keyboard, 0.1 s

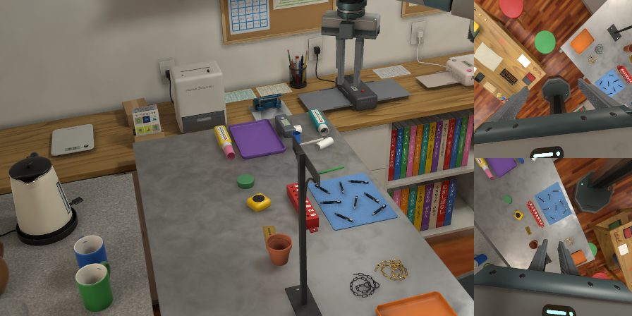R 232 625 1341, 0 100 0, 92 0 -39, 28. L 658 539 1021, 0 100 0, -93 0 38, 128. Camera 1996, -4 53 85, 100 7 0

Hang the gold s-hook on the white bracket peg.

R> d7 f19 s11
